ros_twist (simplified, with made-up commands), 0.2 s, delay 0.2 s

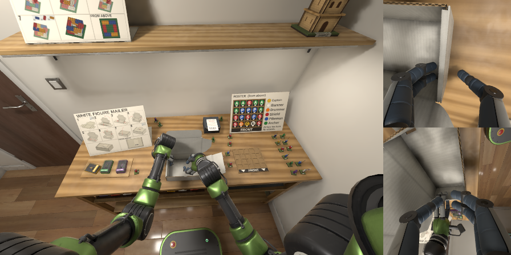R 465 -19 148, 29 45 -84, -95 27 -19, 15, tips 0 -17 146, 12 15 147, -12 15 147. L 536 112 56, -1 -16 -99, 4 99 -16, 40, tips 0 29 145, 12 -28 147, -12 -28 146. Base. Head -5 50. Camera 110 -8 894, 64 -6 -77, -10 -100 0

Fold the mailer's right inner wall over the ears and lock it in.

right_twist: {linear: {x: 0.012, y: -0.174, z: 0.008}, angular: {x: 0.65, y: 0.84, z: -1.30}}
right_gripper: {position: 0.015}
right_thumb: {thumb_x: 0.000, thumb_y: 0.000, thumb_z: 0.000}
right_index: {index_x: 0.000, index_y: 0.000, index_z: 0.000}
right_middle: {middle_x: 0.000, middle_y: 0.000, middle_z: 0.000}
left_twist: {linear: {x: -0.007, y: -0.054, z: 0.063}, angular: {x: -0.10, y: -0.31, z: -1.17}}
left_gripper: {position: 0.016}
left_thumb: {thumb_x: 0.000, thumb_y: -0.010, thumb_z: 0.000}
left_index: {index_x: 0.000, index_y: -0.008, index_z: 0.000}
left_middle: {middle_x: 0.000, middle_y: 0.014, middle_z: 0.000}
cmd_vel: {linear: {x: 0.000, y: 0.000}, angular: {z: 0.00}}
head: {pan: 0.00, tilt: 0.00}
